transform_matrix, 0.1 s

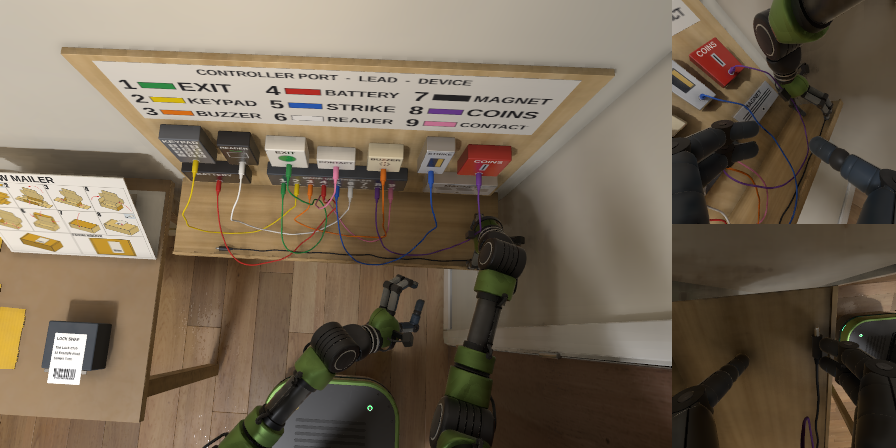R 634 -350 22, 0 0 -100, -100 0 0, 76, tips 0 -47 145, 12 46 146, -12 46 147. L 498 -189 173, 75 -63 -21, -57 -44 -69, 48, tips 0 33 130, 12 -32 131, -12 -32 131. Base. Camera 394 -37 1268, 22 3 -98, 5 -100 -2
right matrix: 0.003 -1.000 -0.004 0.634 -1.000 -0.003 -0.002 -0.350 0.002 0.004 -1.000 0.022; gripper: 0.076; thumb: 0.000 -0.047 0.145; index: 0.012 0.046 0.146; middle: -0.012 0.046 0.147
left matrix: -0.345 -0.566 0.749 0.498 -0.638 -0.444 -0.630 -0.189 0.689 -0.695 -0.208 0.173; gripper: 0.048; thumb: 0.000 0.033 0.130; index: 0.012 -0.032 0.131; middle: -0.012 -0.032 0.131
base: 0.000 0.000 0.000

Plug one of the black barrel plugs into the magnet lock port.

right matrix: 0.003 -1.000 -0.002 0.643 -1.000 -0.003 -0.002 -0.350 0.002 0.002 -1.000 0.017; index: 0.012 0.045 0.147
left matrix: -0.345 -0.566 0.748 0.498 -0.638 -0.443 -0.630 -0.189 0.688 -0.695 -0.209 0.173; thumb: 0.000 0.034 0.130
